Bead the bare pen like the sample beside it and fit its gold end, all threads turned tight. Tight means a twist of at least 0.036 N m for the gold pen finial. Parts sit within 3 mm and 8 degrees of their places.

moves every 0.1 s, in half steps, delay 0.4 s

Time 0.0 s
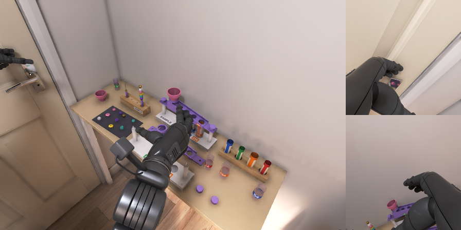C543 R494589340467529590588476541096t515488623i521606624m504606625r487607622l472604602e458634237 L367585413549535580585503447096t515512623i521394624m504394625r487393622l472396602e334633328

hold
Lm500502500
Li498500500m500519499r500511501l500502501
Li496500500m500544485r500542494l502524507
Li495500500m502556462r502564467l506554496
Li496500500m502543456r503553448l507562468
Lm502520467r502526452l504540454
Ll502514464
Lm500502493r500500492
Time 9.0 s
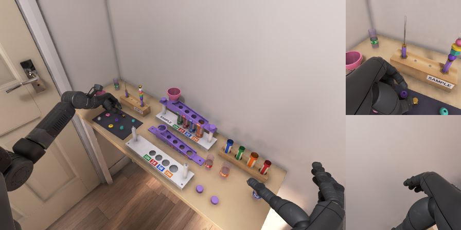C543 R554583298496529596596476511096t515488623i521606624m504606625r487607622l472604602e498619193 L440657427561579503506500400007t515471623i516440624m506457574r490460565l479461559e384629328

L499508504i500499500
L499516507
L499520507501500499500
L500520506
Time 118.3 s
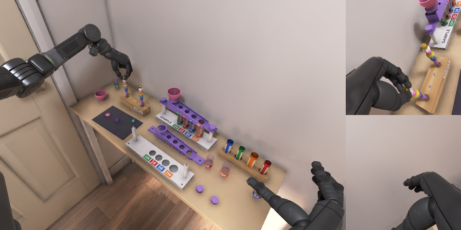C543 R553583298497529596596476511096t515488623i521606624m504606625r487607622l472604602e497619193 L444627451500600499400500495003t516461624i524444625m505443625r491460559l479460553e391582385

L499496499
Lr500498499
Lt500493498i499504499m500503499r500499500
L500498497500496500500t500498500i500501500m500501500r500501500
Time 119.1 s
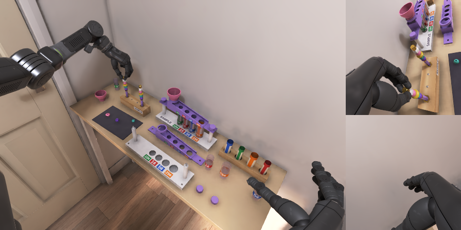C543 R554583298496529596596476511096t515488623i521606624m504606625r487607622l472604602e498619193 L445627451500600500400500509003t515462624i524444626m505443625r490457556l478458552e393581385

L500498497501412501500t500504500i500496500m500496500
L501496493501402499500e436544466
L503494494501402499500t500503500i500497500m500499500r500502503l501502502
L504496496500398497500t500502500m501500500r500501506l501502503e490536476
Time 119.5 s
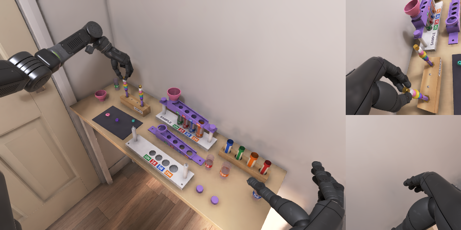C543 R554583298496529596596476511096t515488623i521606624m504606625r487607622l472604602e498619193 L445627451499600499400499493008t515464624i524442626m505441625r490458556l478458551e386585383

L506496497500396500500r500501505l500502506
L504498498500396500500t500501500
L504498498500396500500r500500502l500501503
L503498497500396500500r500500502l500500502
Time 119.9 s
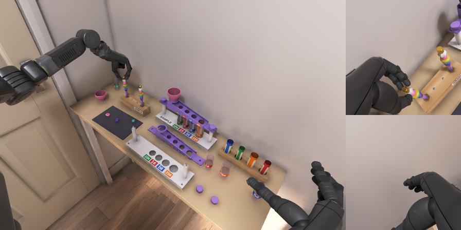C543 R553583298496529596596476511096t515488623i521606624m504606625r487607622l472604602e498619193 L445627450499600500434500425015t515468624i524438626m506438625r490460559l479460553e377593377

L504498498499396501500r500500502
L504498498499396501500m500499500r500500502l501500502
L503498497499406501500r500500502l501500501
L503498497500440503500r500500502
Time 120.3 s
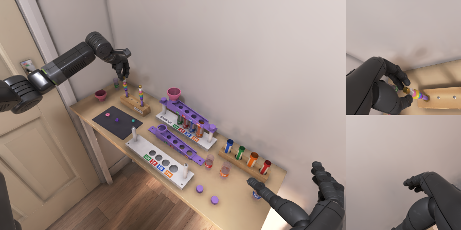C543 R554583298497529596596476511096t515488623i521606624m504606625r487607622l472604602e498619193 L445627450500600500492500400016t515469624i524437626m506438625r490460562l478461558e388599375

L501498496500476503500
hold
hold
L499498499
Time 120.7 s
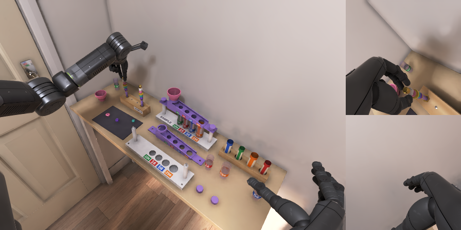C543 R554583298497529596596476511096t515488623i521606624m504606625r487607622l472604602e498619193 L445627450501600500556500417017t515469624i524437626m506437625r490460565l479461559e405598375

hold
hold
L500498500
hold
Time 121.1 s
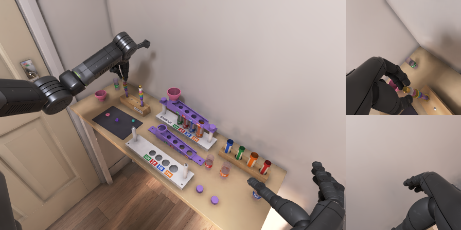C543 R554583298496529596596476511096t515488623i521606624m504606625r487607622l472604602e498619193 L445627450500600500560500420017t515469624i524437626m506437625r490460566l479461559e406597375

hold
L499498499t500499500i500501500
L499498499500502500500t500495500i500506500m500505500
L499498499500506500500
L499498499500512500500t500495500i500506500m500505500
L499498499500518500500t500495500i500506500m500505500
L499498499499538499500t500499500i500506500m500505500
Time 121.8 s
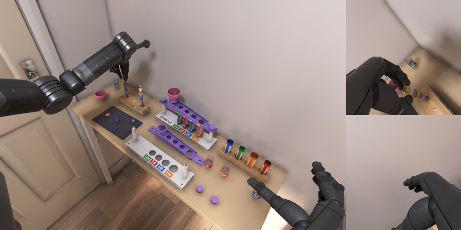C543 R554583298496529596596476511096t515488623i521606624m504606625r487607622l472604602e498619193 L445627450499600500559500420015t515468624i524438626m506438625r490460566l479461559e406597375

L499498499499562499500t500498499i499502499m500501500
L496498499500586500500t500493497i499503498m500501498r500500499l500500499e411504498
L497498497500602500500t501487496i499504498m500502498r500500497l500500497
L497498497500608500500t501486496i499506498m499504498l501500497
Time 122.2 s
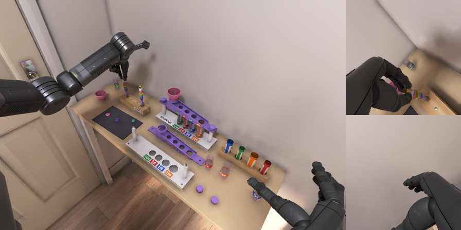C543 R554583298496529596596476511096t515488623i521606624m504606625r487607622l472604602e498619193 L446627450500600500547500411005t515464625i524445627m506443626r490460566l479461559e402598375

L499496499500610497500m499505498r500500497
L497496500500608497500t501489496i498507497m499506497r500500497l501499497
L499496501500606497500
L499498501499604499500i498507497r500500497e496460524
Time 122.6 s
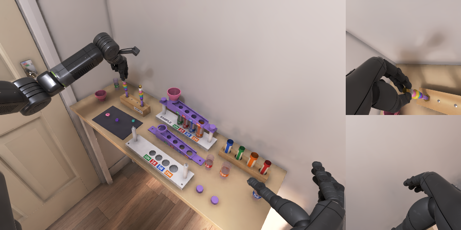C543 R554583298496529596596476511096t515488623i521606624m504606625r487607622l472604602e498619193 L445627450499600499481499402003t515462624i524444626m506443625r490460563l479461557e384598375

L501496501499602499500r500500497l500500498
L500496503500596497500
L503498500500592497500
L501496499501580499500r499499498l500499498
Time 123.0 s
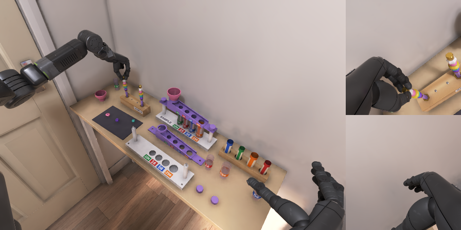C543 R553583298496529596596476511096t515488623i521606624m504606625r487607622l472604602e498619193 L445627450499600499419499442002t515461624i524446625m505443625r490460560l479460554e377591378

L503496497500548500500
hold
Lr500498499l500499499
hold
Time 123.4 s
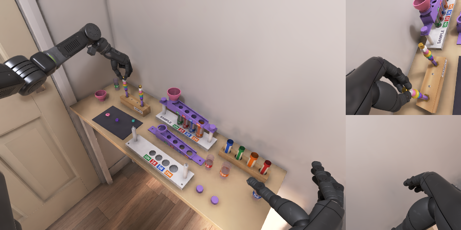C543 R554583298497529596596476511096t515488623i521606624m504606625r487607622l472604602e498619193 L445627451500600499400500501002t515461624i524446625m505443624r490460558l479460553e391582385

hold
L500496497
Lt500494498i499504499m500504499
L500496497501498501500t500498500i500501500m500501500
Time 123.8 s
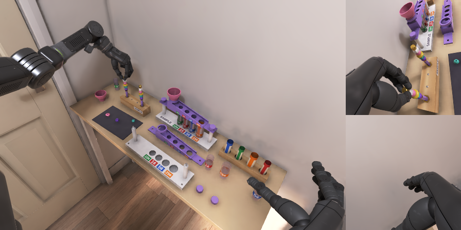C543 R554583298496529596596476511096t515488623i521606624m504606625r487607622l472604602e498619193 L445627451500600499400500509002t515461624i524446625m505443624r490458556l478459551e394580386

L500496497501492499500t500501500i500499500m500499500
L500496497501486499500t500501500i500499500m500498500
L499498499500470500500t500501499i500498499m500498499
L499498499499440501500t500502500i500498500m500497500
L500498497500412500500t500504500i500496500m500496500
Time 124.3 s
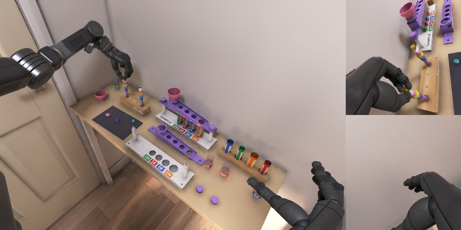C543 R554583298496529596596476511096t515488623i521606624m504606625r487607622l472604602e498619193 L445627451499600500400499508004t515463624i525445626m505443625r490458556l478458551e392581385

L503496494501402499500m500496500e438544463
L503496494501400499500t500503500i499495500m500499500r500500503l500501503e467542468
L504496496500400500500t500502500r500501504
L504498496500398500500m501500501r500503504l501502506
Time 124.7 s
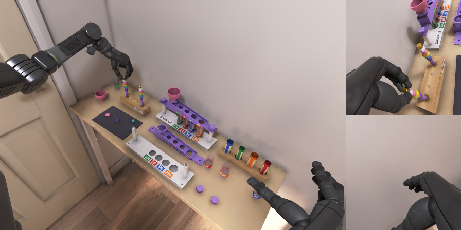C543 R554583298496529596596476511096t515488623i521606624m504606625r487607622l472604602e498619193 L444627451499600499403499477008t515464624i525443625m505440625r490458556l478458551e381587381

L504496498500396500500r500501505
L504498498500396500500l500500503
L503498500500396500500r500500504l500500502
L503498497500394500500r500500502l500500502
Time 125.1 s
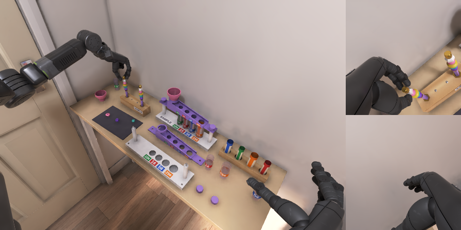C543 R553583298496529596596476511096t515488623i521606624m504606625r487607622l472604602e498619193 L445627450499600500441499419015t515468624i524438625m505438625r490458559l478459553e378594376

L501498499499394501500r500500502
L504498498500404503500r500500502
L503498497500440503500l500500501
hold
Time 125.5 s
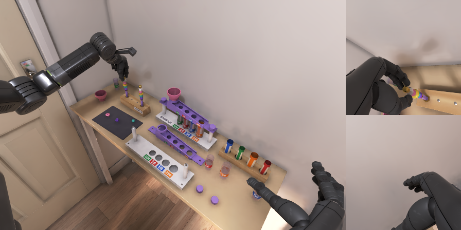C543 R554583298497529596596476511096t515488623i521606624m504606625r487607622l472604602e498619193 L445627450501600500510500400016t515468624i524437625m506437626r490460564l478460558e392599375

hold
hold
hold
hold
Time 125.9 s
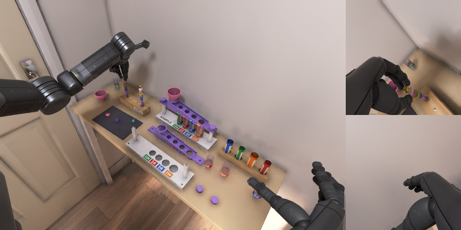C543 R554583298496529596596476511096t515488623i521606624m504606625r487607622l472604602e498619193 L446627450500600501560501420016t515468624i524437625m506437626r490460566l478461559e406597375

L501498499499502501500t500498501i500503500m500504500
L501498499500506500500t500496501i500505500m500506500
L499496499500512500500t500496500i500505500
L499496499500520500500t500494500i500506500m500506500
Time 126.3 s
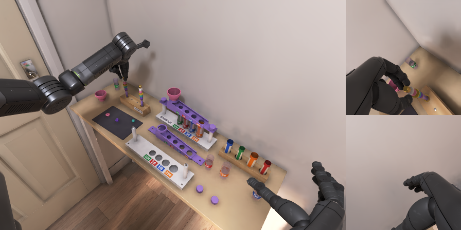C543 R554583298496529596596476511096t515488623i521606624m504606625r487607622l472604602e498619193 L445627450500600500560500420016t515468624i524437625m506437626r490460566l478461560e406597375

L499498499500538500500t500494500i500506500m500506500
L499498499499562499500t500499500i500501500m500506500
L496498499499584499500t500495498i499503499m500502499r500500499
L496498499500600500500t501490496i499504498m500502498r500500497l501500498
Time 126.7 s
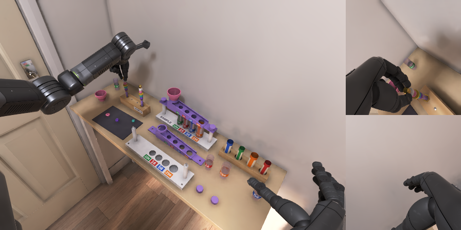C543 R554583298496529596596476511096t515488623i521606624m504606625r487607622l472604602e498619193 L445627450499600500553500415008t515465625i524442626m506443626r490460566l478461560e404598375

L497498497501608499500t501485494i498507497m499503497
L499498499501610499500t500487495r500500497l501500497
L499496499499608499500t500487496i498509497m500505497r500500497
L500496500499604499500t500488496m500505498r500500497l501500498
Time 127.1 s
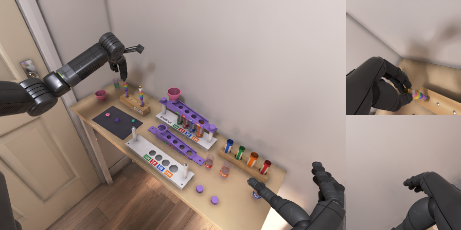C543 R554583298496529596596476511096t515488623i521606624m504606625r487607622l472604602e498619193 L445627450499600500491499400004t516463625i524443626m506446626r490460565l479461559e389599375

L500496500500600497500r500500497l500500498e493460524
L500496500500600497500
L499496501500596500500m500504498r500500497l500500498
L501498501500594500500
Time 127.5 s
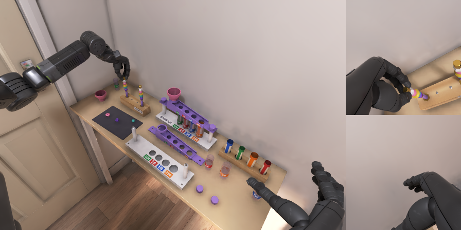C543 R553583298496529596596476511096t515488623i521606624m504606625r487607622l472604602e498619193 L445627450499600499432499427003t516463624i524443626m506446625r490460562l479461556e378593377

L503498500500582500500r500499497l500499498
L503496497501552499500
hold
L498496496500504500500r499499499l500499498
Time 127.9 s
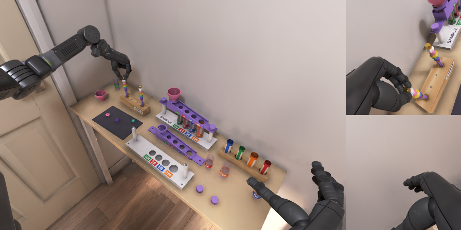C543 R553583298497529596596476511096t515488623i521606624m504606625r487607622l472604602e498619193 L444627451499600500401499486002t516463624i524443626m506447625r490460559l479460554e386585383

hold
hold
Lt499488496r500498499
hold
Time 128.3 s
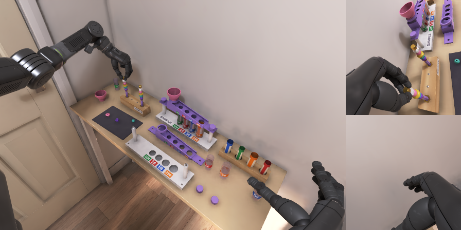C543 R554583298496529596596476511096t515488623i521606624m504606625r487607622l472604602e498619193 L445627451500600500400500509003t516463624i524443626m506447625r490459557l478459552e393580385

hold
L498494496
hold
hold
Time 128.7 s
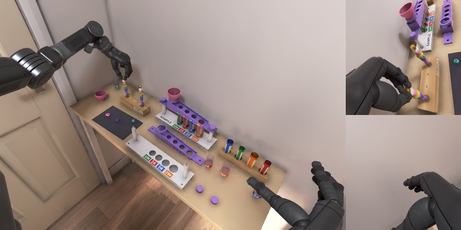C543 R554583298496529596596476511096t515488623i521606624m504606625r487607622l472604602e498619193 L445627451500600499400500509003t515463624i524443626m506447625r490457556l478459551e394580386

Lm500503499
L500494497500496500500t500494498i499504498m500502499
L500494497500494500500t500501500i500499500m500500499
L500496497500488500500m500499500
L500496497501476501500t500501500i500498500m500498500
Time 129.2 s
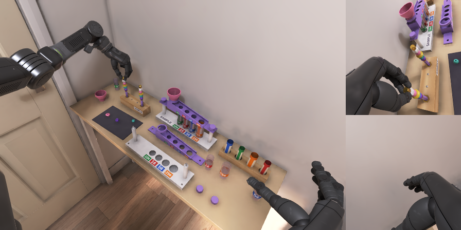C543 R554583298496529596596476511096t515488623i521606624m504606625r487607622l472604602e498619193 L445627451500600499400500509003t515463624i524443626m506446625r490457556l478459551e393580385

L500496497501446501500t500502500i500498500m500498500
L498496496500416500500t500503500i500497500m500497500
L500496494501404499500t500505500i500495500m500492500r500501502l501502502
L503496494501400499500t500503500i500497500m500494500r500502506l500502505e460542467
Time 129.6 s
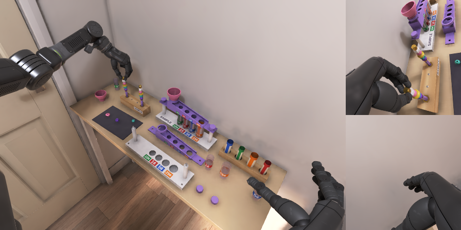C543 R554583298496529596596476511096t515488623i521606624m504606625r487607622l472604602e498619193 L445627451500600499400500500006t515465625i524441626m506445625r490457556l478459551e390583384

L504498496501398499500r500502504
L506498497500396500500r500501507
L504498498500396500500r500501505l500499503e536532488
L504498498500396500500r500501505l501499503
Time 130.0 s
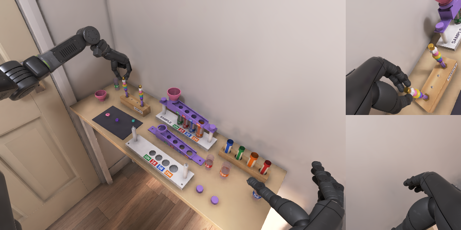C543 R553583298496529596596476511096t515488623i521606624m504606625r487607622l472604602e498619193 L444627450499600500414499448014t515468625i524438626m506440625r490458557l479460552e377590378

L503498497500396500500r500500502
L504496498500396500500r500500501
L504498498499394501500l500501501
L504498498499400501500
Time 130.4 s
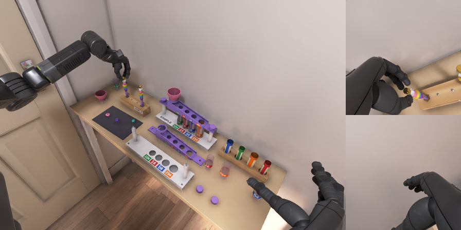C543 R554583298496529596596476511096t515488623i521606624m504606625r487607622l472604602e498619193 L445627450500600500470500405017t515469625i524437626m506437625r490460564l478460557e383598375

L504498496499432501500
L503498494499472501500l500500501
L498498496499494501500
hold
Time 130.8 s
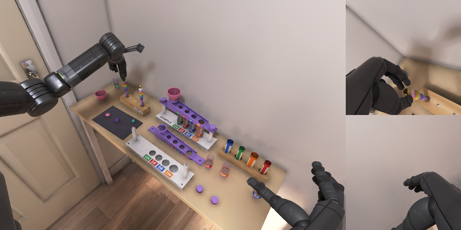C543 R554583298497529596596476511096t515488623i521606624m504606625r487607622l472604602e498619193 L445627450501600500542500409017t515469625i524437626m506437625r490460566l479460559e402599375

hold
L501498499
Lt500497500i500504499m500502500
L501498499500502500500t500494500i500507499m500505500
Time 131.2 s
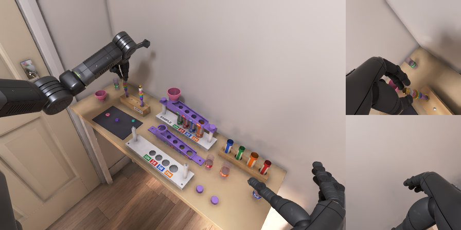C543 R554583298496529596596476511096t515488623i521606624m504606625r487607622l472604602e498619193 L445627450500600500560500420017t515469625i524437626m506437625r490460566l478461560e406598375

L499498499500506500500
L499498499500512500500t500495500i500505500m500505500
L499498499500518500500t500499500i500504500m500502500
L499498499500536500500i500504501m500500499
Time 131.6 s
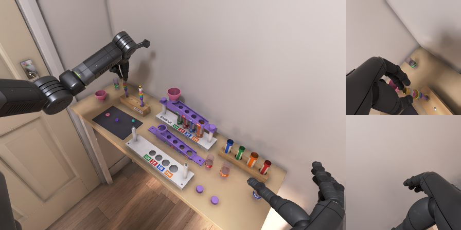C543 R554583298496529596596476511096t515488623i521606624m504606625r487607622l472604602e498619193 L446627450500600500560500420014t515468625i524439625m506438625r490460566l478461560e406597375

L497498497500558500500t500497499i499501500m500501499
L497498497500582500500t500491497i499502498m500504498r500500499l501500499e412504499
L496498499500600500500t500485495i498504497m499507497r500500497l501500497
L496496499499610499500t501482494i498507497m499509497
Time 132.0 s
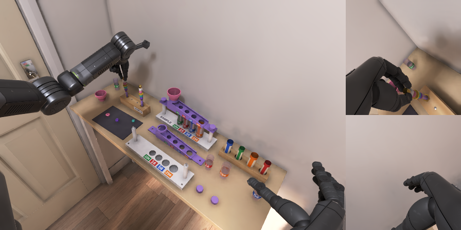C543 R554583298496529596596476511096t515488623i521606624m504606625r487607622l472604602e498619193 L445627450500600500551500414006t515465625i524445625m506442626r490460566l478461560e402599375

L499496499499610499500t500484494r500500497
L500496500500608497500t499486495i498509497r500500497l500500498
L500496500500604497500t497487495l501500498
L499496501500600497500r500500497l501499498
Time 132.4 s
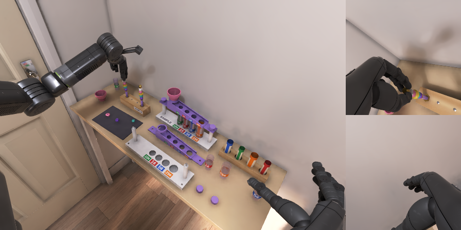C543 R554583298496529596596476511096t515488623i521606624m504606625r487607622l472604602e498619193 L445627450499600500493499400003t517462624i524445625m506442625r490460564l479461558e384598375

L500496500500600497500r500500497l500499498
L500496500499598499500
L500498500500594500500t496487495r500499497l500500498
L501498499500584500500
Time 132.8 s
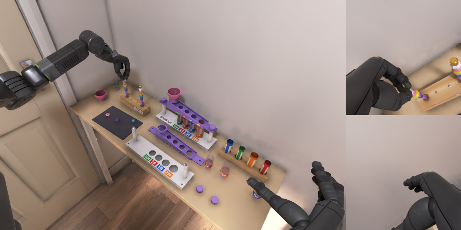C543 R553583298496529596596476511096t515488623i521606624m504606625r487607622l472604602e498619193 L445627450499600500427499432002t518461624i524444625m505444625r490460561l479460555e377592378

L503496497501554499500t495487495l500499498
hold
Lt494487495r499499499
hold
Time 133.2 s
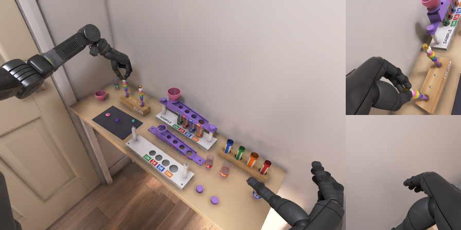C543 R554583298497529596596476511096t515488623i521606624m504606625r487607622l472604602e498619193 L444627451499600499400499493001t518461624i524444625m505444625r490460558l479460553e390583384

hold
L500496497500498500500t497493497i499504498m500503498
L500496497500494500500t501500500i500499500m500501500r501500500
L500496497500488500500t500501500m500499500
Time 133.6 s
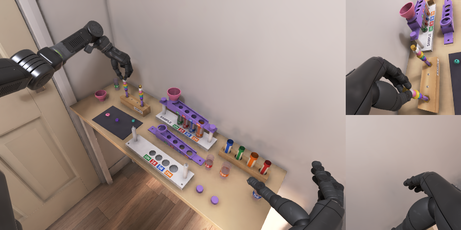C543 R554583298496529596596476511096t515488623i521606624m504606625r487607622l472604602e498619193 L445627451500600500400500509001t518461624i524445625m505444625r490459557l478459552e393581385

L500496497500476500500t500501500i500498500m500498500
L499498499499446501500t499502500i500498500m500497500
L500498497501418501500t499502500i500497500m500497500
L500496494501404501500t498506500i500494500m500494500r499500503l500501501
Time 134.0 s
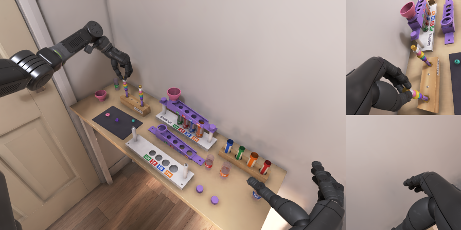C543 R554583298496529596596476511096t515488623i521606624m504606625r487607622l472604602e498619193 L445627451500600500400500506004t518462624i524443625m505444625r490458556l478459552e391582385

L501496493501402499500t498505500m501496500r499501504l501503503e458538468
L504496496500398497500i500497500l500502505
L506498497500396497500t498501500r500501506l500501503
L504498498500396500500t499500500l500500502
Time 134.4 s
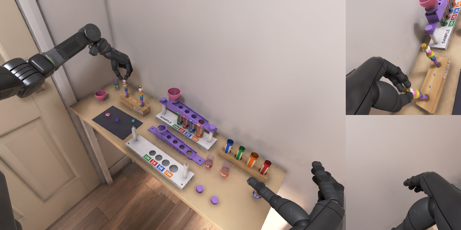C543 R554583298496529596596476511096t515488623i521606624m504606625r487607622l472604602e498619193 L445627451499600500407499464009t518465624i524441626m505441625r491458556l478459551e379589380

L504498498500396500500r500500504l501500502
L504498498500394500500r500500502
L504498498499394501500r500500502
L503498497499396501500l500500502
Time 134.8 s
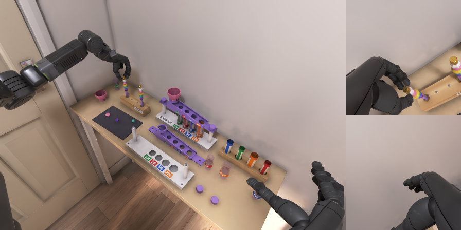C543 R554583298496529596596476511096t515488623i521606624m504606625r487607622l472604602e498619193 L445627450500600500461500408017t515469624i524437626m506437625r490460563l478461556e379596375

L503498497499400501500
L503498497499432501500
Ll500500501
L500498497499494501500
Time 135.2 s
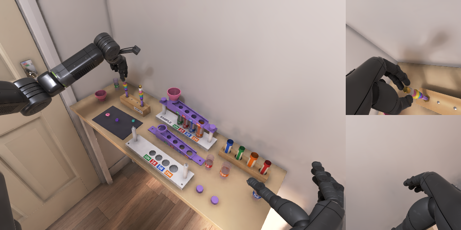C543 R554583298497529596596476511096t515488623i521606624m504606625r487607622l472604602e498619193 L445627450501600500525500403017t515469624i524437626m506437625r490460566l479461558e396599375

hold
hold
L500498497
Lt500498500i500503500m500502500
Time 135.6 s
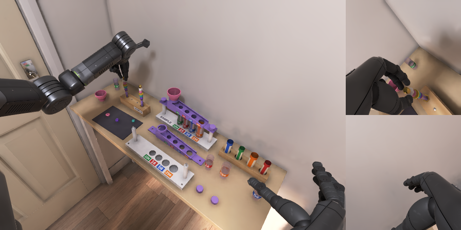C543 R554583298496529596596476511096t515488623i521606624m504606625r487607622l472604602e498619193 L446627450500600500560500420017t515469624i524437626m506437625r490460566l479461559e406597375

L500498497500502500500t500495500i500506500m500505500
L499498499500506500500
L499498499500512500500t500495500i500506500m500505500
L499498499500518500500t500495500i500506500m500505500
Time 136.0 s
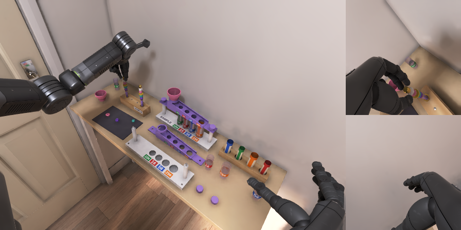C543 R554583298496529596596476511096t515488623i521606624m504606625r487607622l472604602e498619193 L446627450500600500560500420016t515469624i524437626m506438625r490460566l478461560e406597375

L499498499500536500500t499500500i500501500m500502500
L499498499500558500500t500494498i499503499m500502499r500500499
L497498497500582500500t501488495i498505497m500504497r500500497l501500498
L497498497500600500500t501483493i498509496m500506496
